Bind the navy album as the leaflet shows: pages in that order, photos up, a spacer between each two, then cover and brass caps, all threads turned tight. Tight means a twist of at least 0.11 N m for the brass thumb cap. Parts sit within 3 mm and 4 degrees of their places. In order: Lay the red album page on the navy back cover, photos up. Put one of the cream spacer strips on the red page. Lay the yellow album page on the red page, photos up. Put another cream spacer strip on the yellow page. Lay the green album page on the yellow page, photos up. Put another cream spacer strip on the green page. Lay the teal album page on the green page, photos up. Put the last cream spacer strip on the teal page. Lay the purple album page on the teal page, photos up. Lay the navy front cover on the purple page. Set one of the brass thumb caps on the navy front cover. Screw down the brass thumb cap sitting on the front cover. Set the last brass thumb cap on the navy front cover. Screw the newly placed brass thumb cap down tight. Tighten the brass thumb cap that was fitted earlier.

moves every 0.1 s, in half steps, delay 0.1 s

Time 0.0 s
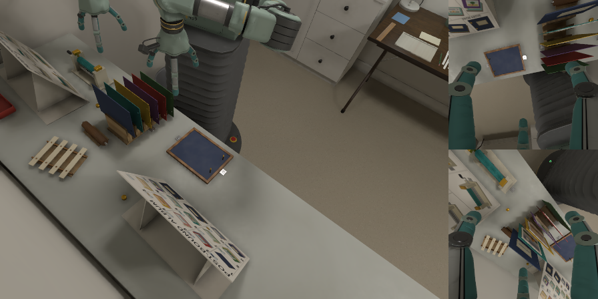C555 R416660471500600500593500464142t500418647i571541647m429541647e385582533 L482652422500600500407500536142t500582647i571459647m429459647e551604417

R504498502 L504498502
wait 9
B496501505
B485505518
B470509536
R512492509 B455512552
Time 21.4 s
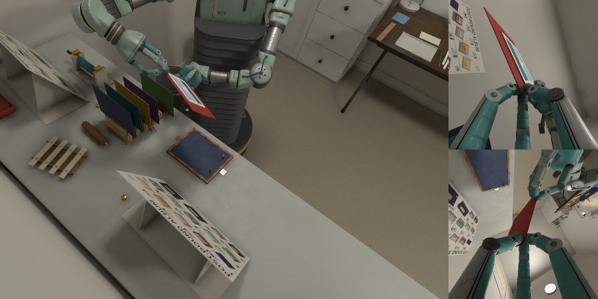C555 R474654425581556484558428539001t500491647i506505646m494505647e414653495 L489676438488445417560430538000t500507646i505496646m495496645e566699484

Rt500497499i503501499m497501499 Li473520474
Rt500488500i511505501m490505500
Rt500483500i515507501m485508500
Rt500486500i514507501
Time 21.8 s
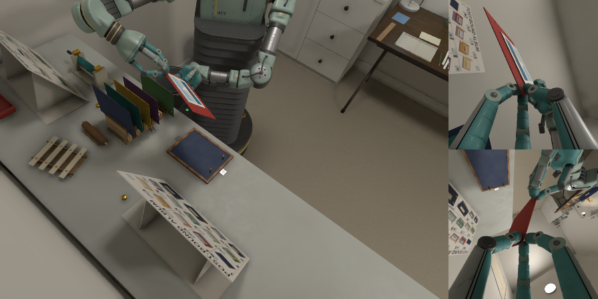C555 R474654425581556484558428539010t500486646i510507645m490507646e414653495 L489676438488445417560430538000t500507646i505496646m495496645e566699484

Rt500493500
hold
hold
hold
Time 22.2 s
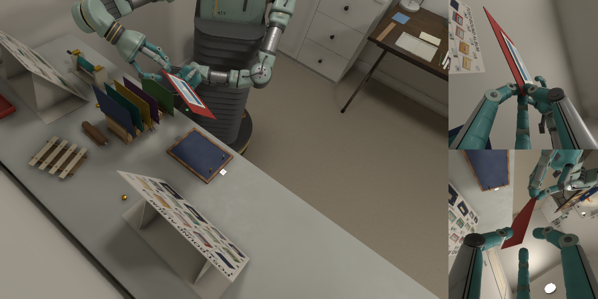C555 R474654425581556484558428539039t500472647i523514646m477514646e414653495 L489676438488445417560430538000t500507646i505496646m495496645e566699484

hold
R502496504 Lt499475483i473521473
R492490506
R478482507
R456476508502502502500
R438474509506504506500 L502496502502500500500
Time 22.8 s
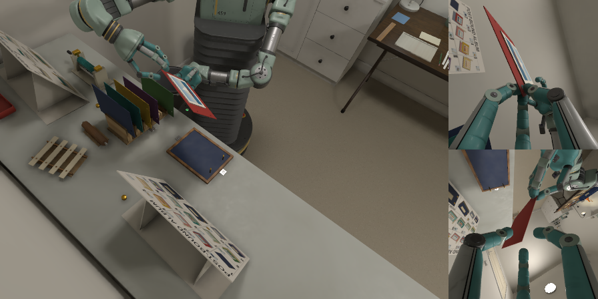C555 R472653425581556484558428539039t500472647i524514646m477514646e413652496 L489676438488445417560430538000t500508646i505496646m495496645e566699484

R420486506511508515500 L506502502504498498500
R412502504515514523500 L508512502508496494500e504498498
R406520500519518529500 L514528503515494489500t499475483i474521474m529518473
R406536496520522533500 L518540501523492483500
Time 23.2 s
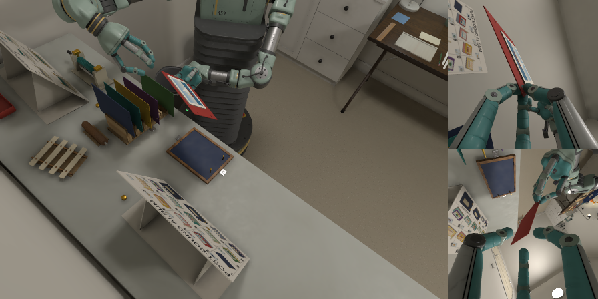C555 R459651426576563484564431532039t500472647i524514646m477514646e411647498 L489677438488448416559428536000t500508646i505496646m495496645e566700484

R406546496522524535500 L522554497529490477500
R408550496522524535500 L522560495533488474500
R408552498522526535500 L524568491535488472500
R410554498522526535500 L522570491537488472500e514514509
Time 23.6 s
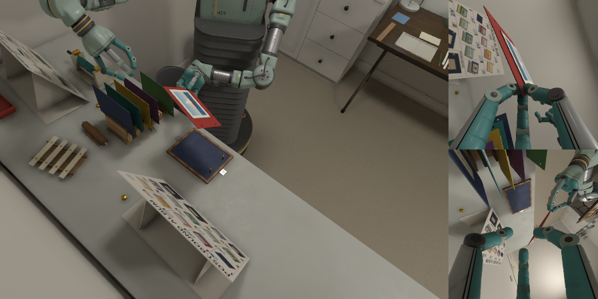C555 R444659424562577484579441516039t500472647i524514646m477514646e410641499 L492686437487463408548417527000t500508646i505496646m495496645e569702485

R410556500522528535500 L523574489537488470500t499475483i474522474e512512507
R410558500522528535500 L523576489537488470500t499475483e510508504
R412558502522528535500 L525580489538488468500t499475483e510510504
R412560502520528535500 L525584489535490470500t499475483e510510504
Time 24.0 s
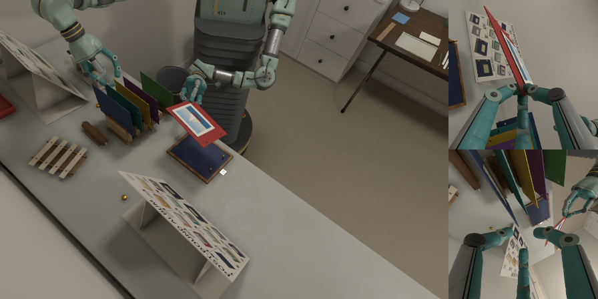C555 R429668424544589486589455497039t500472647i524514646m477514646e411638499 L495698435489484402532406512000t500508646i505496646m495496645e572705487

R414560504520530535500 L524588491533492472500t499475483e510510506
R416560504518530535500 L524588493529494475500t499475483e508512508
R416560506518530537500 L520580497521496481500t499475483e506512510
R418560506518528535500 L514568499515496489500t499475483e502512510
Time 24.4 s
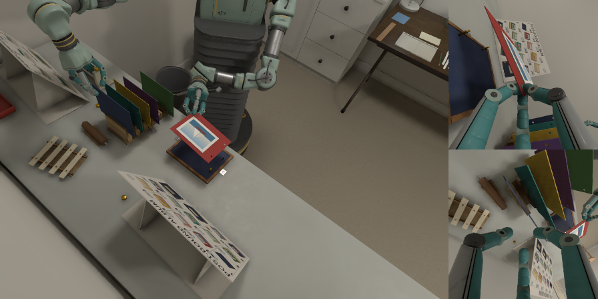C555 R417677424528595490594471481039t500472647i524514646m477514646e413637498 L499711433492501400519402498000t500508646i505496646m495496645e573707488

R424556506518528535500 L508548500506498494500t499475483i475523474
R432550505515526531500 L504532500t498475483
R446540505513520527500 L504518502t498474483
R460528506509514520500 Lt498474482
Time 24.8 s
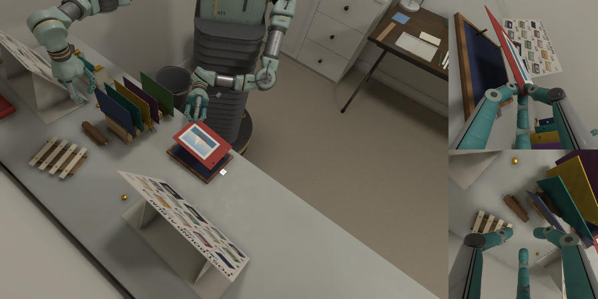C555 R402688424508600497593492464039t500472647i524514646m477514646e416638494 L500721433494507400514401492000t500508646i505496646m495496645e574709489

R478516505505508512500 Lt498474482
Lt498474482
L502496502t498474482
Lt498474482
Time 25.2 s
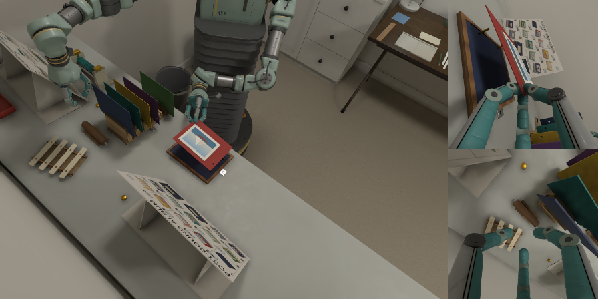C555 R398691424501600501591499459039t500472647i524514646m477514646e418639492 L500722433494507400514401492000t500508646i505496646m495496645e574709490

Lt498474482
R504496506 Lt498474482
Lt498474482
Lt498474482
L502496502500500500500t498474482
L502500502t498474482i476523474
L500504502502502502500t498474482
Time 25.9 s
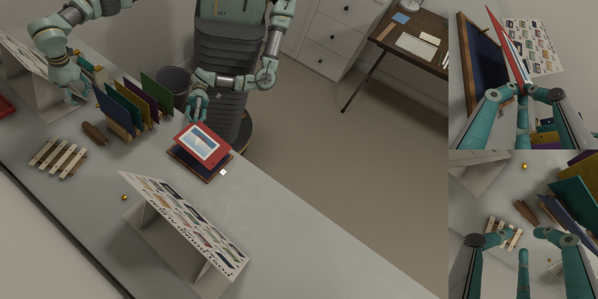C555 R398691424501600501591500459039t500472647i524514646m477514646e418640492 L500722433494507400514401492000t500508646i505496646m495496645e574709490

L498510502t498474482
L498514502502502504500t498474482
L498514500502502504500t498474482
L498510500t498474482
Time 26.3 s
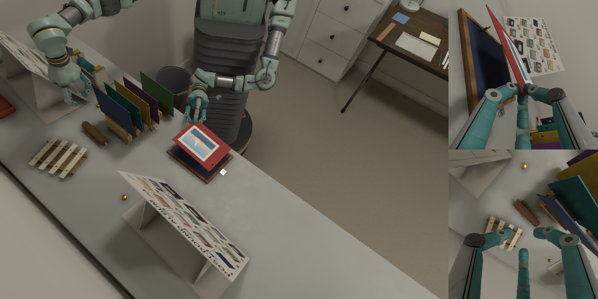C555 R398691424501600501591500459039t500472647i524514646m477514646e418639492 L500723433493508401515401491000t500508646i506497646m495496645e574709490

L500506502t498474482
Lt498474482
Lt498474482
Lt498474482
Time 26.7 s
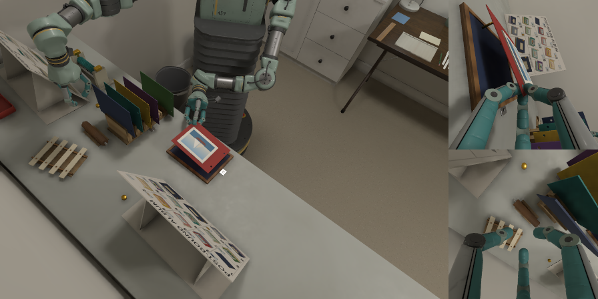C555 R398691424501600501591500459039t500472647i524514646m477514646e418639492 L499725432492509401516402490000t500508646i506497646m495496645e574710490

Lt498474482
Lt498474482i476523475
Lt498474482
L502498502500500502500t498474482
L502500500t498474482
L502504500t498474482
L502508500498500502500t498474482i477524475
L502514502t498474482
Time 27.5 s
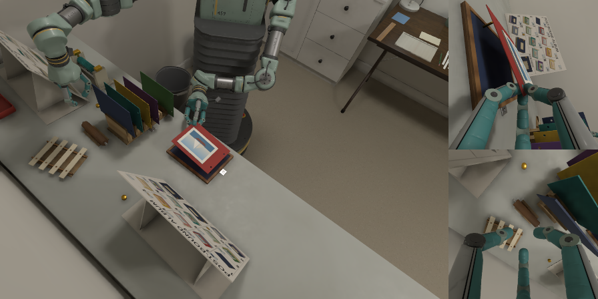C555 R398691424501600501591500459039t500472647i524514646m477514646e418640492 L499726432492509401517402490000t500508646i506497646m495496645e574710491

L500518502t498474482
L502522504500500502500t498474482
L502524502t498474481e492502504
L502524502t498474481
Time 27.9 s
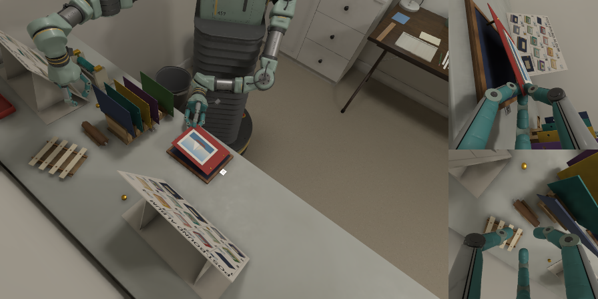C555 R398691424501600501591500459039t500472647i524514646m477514646e418640492 L499729432492508401517402491000t500508646i506497646m495496645e573711492

L502522502t498474481
L502516502t498473481
L502512504t498473481
Lt498473481
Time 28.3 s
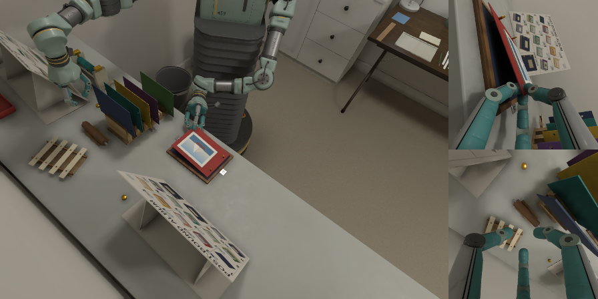C555 R398691424501600501591500459039t500472647i524514646m477514646e418639492 L499733432492508401518402491000t500508646i506497646m496496645e573712493

Lt498473481
Lt497473481
Lt497473482
Lt497473482i477523476
Lt497473482
Lt499489492i492508494m512508492
Lt500509498i499499499m499501500
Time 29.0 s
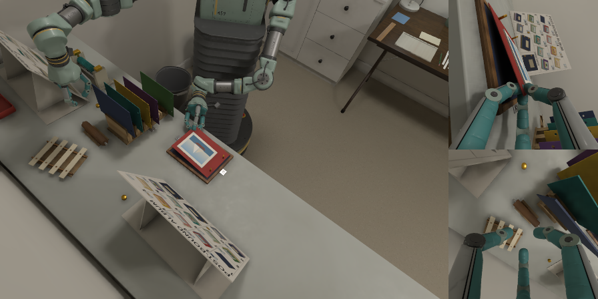C555 R398691424501600501591500459039t500472647i524514646m477514646e418639492 L499734432492508401518402490000t500508646i506497646m496496645e573712493

hold
Lt500509498
Lt500512499i498500499
Lt500507502
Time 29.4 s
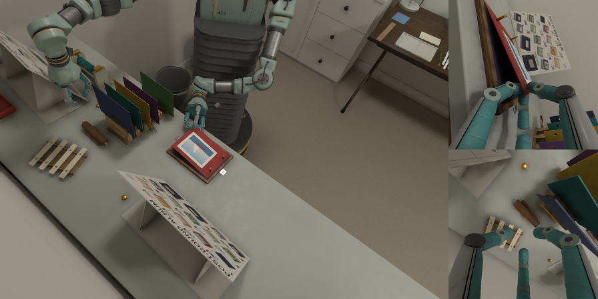C555 R398691424501600501591500459039t500472647i524514646m477514646e418639492 L499734432492508401518402491005t500517644i507496646m493497646e573712493

Lt500503503
hold
hold
hold
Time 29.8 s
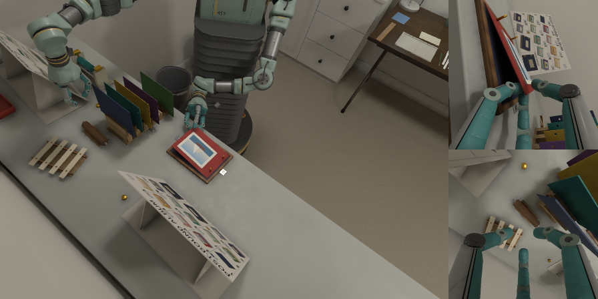C555 R398691424501600501591500459039t500472647i524514646m477514646e418639492 L499734432492508401518402491010t500523646i507497646m493497646e573712493

hold
L500496502
L498498504
L492498510
L487498513
L483496519
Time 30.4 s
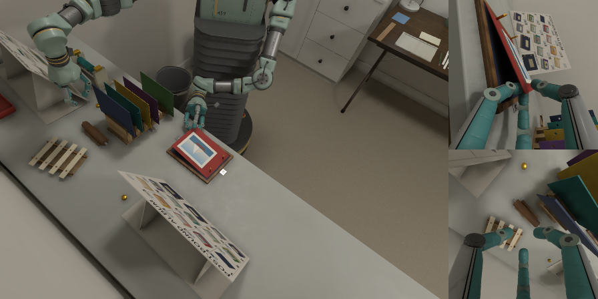C555 R398691424501600501591500459039t500472647i524514646m477514646e418639492 L498734433492508401518402491009t500523647i507497646m493497646e572712493

L481496521
L483496527
L486494533e482504509
L494486544e492506510
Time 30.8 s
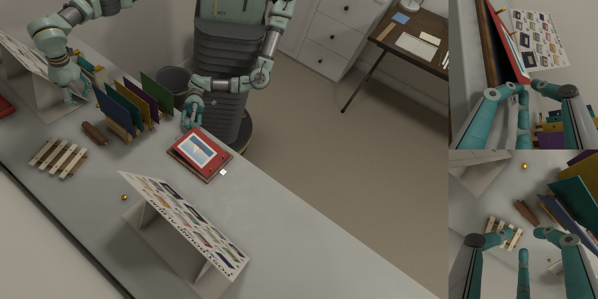C555 R398691424501600501591500459039t500472647i524514646m477514646e418639492 L495734436492508401518402491009t500523647i507497646m493497646e569713495

L504476548e504506506
L522464535e524504497
L544458510498502500500e545496484
L569462471e570482467
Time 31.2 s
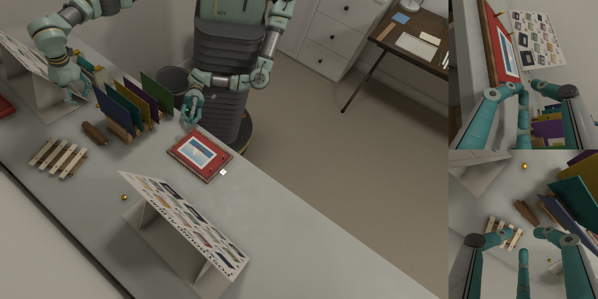C555 R398691424501600500591499459039t500472647i524514646m477514646e418639492 L496731442492508401518402490009t500523647i507497646m493497646e569714496

L591472440496502502500e588470456
L606480419496502502500e602462453
L614484413496502502500e608458457
L620486418496502502500e614456463
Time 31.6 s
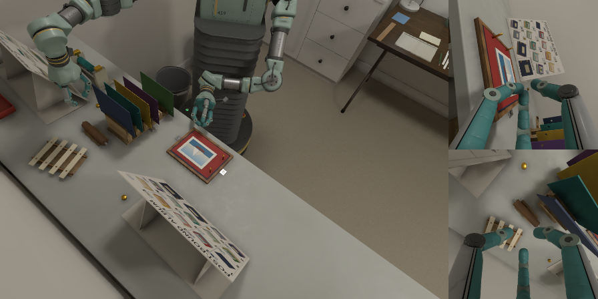C555 R398691424501600501591500459039t500472647i524514646m477514646e418639492 L509727433490506401518402492009t500523647i507497646m493497646e582711491

L624484424496502502500e615454471
L629486434i498500500e619454480
L635484442498502500500e621452490
L639486451e620452498
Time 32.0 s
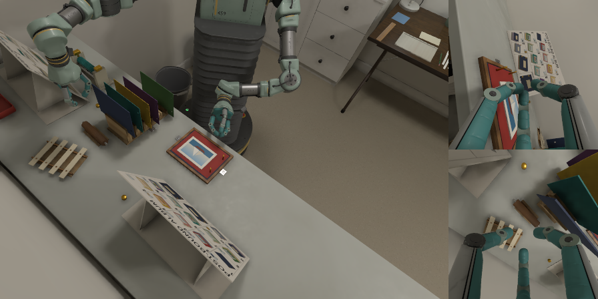C555 R398691424501600501591500459039t500472647i524514646m477514646e418640492 L528725421489505401519402493009t500523647i507496646m493497646e600705486

L642486457e620450506
L642486461502500500500e616450511
L642486463e609448517
L640484459504498498500e601446519
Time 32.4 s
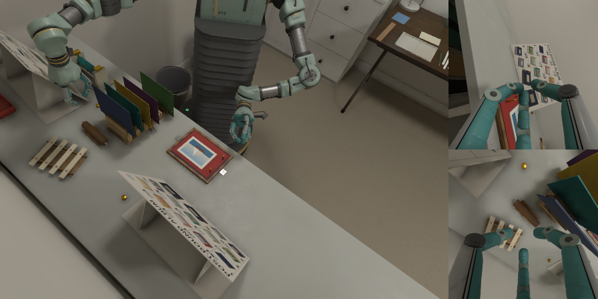C555 R398691424501600501591500459039t500472647i524514646m477514646e418640492 L549723414489505401519402493009t500523647i507497646m493497646e619697486

L634486456504496498500e589446520
L612488459504496498500e567454515
L586492468
L553492480502498500500
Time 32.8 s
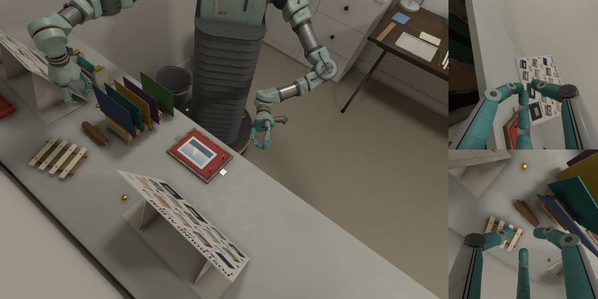C555 R398691424501600501591500459039t500472647i524514646m477514646e418640492 L569722408490507401518402491009t500523647i507497646m493497646e633689490

hold
hold
L504496500
hold
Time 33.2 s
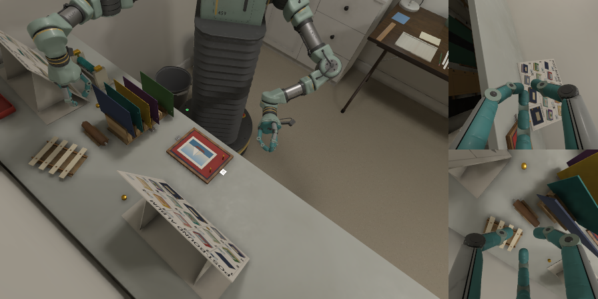C555 R398691424501600501591500459039t500472647i524514646m477514646e418640492 L574721406491508401518402491009t500523647i507497646m493497646e637687491

hold
B503498501
B512494504
B524488509
B535482513
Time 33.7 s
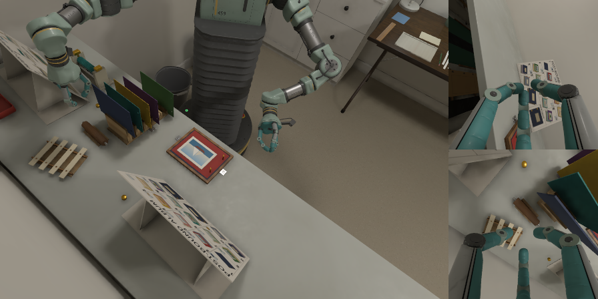C555 R398690422500600500591499460039t500472647i524514646m477514646e418640489 L574720404492507401518402491009t500523647i507497646m493497646e637687489

B542478515
B544478516
B539481514
B529485511
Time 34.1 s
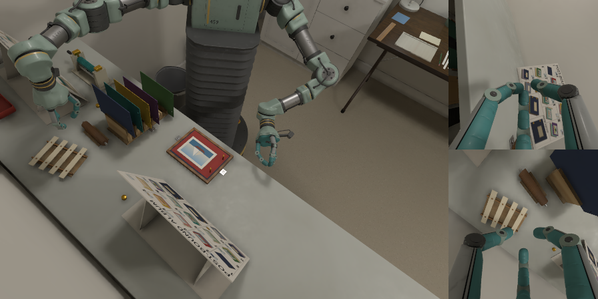C555 R395692397501600501593500464039t500472647i524514646m477514646e414640469 L571722387496508400518402491009t500523647i507497646m493497646e631687478

B516491506
hold
L504494510
hold
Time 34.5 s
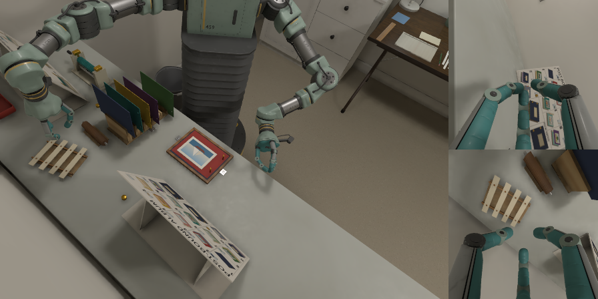C555 R394691390501600501594500465039t500472647i524514646m477514646e409639460 L571721383497508400518402492009t500523647i507497646m493497646e629687472

hold
hold
hold
hold
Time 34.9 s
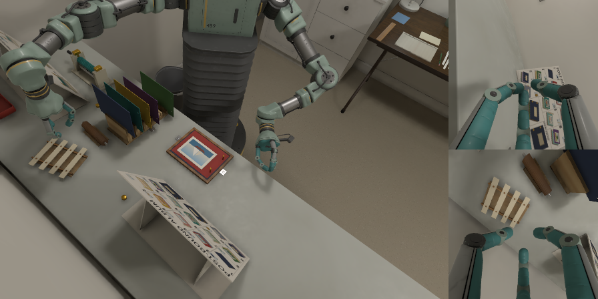C555 R394691390501600501594500465039t500472647i524514646m477514646e411640459 L571722383497508400518402492009t500523647i507497646m493497646e629687472

hold
hold
hold
hold
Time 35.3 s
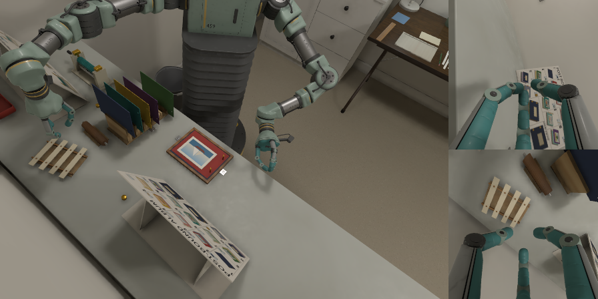C555 R394691391501600500594500465039t500472647i524514646m477514646e410639459 L571721383497508400518402492009t500523647i507497646m493497646e629687472

hold
hold
R502510506
R502526506
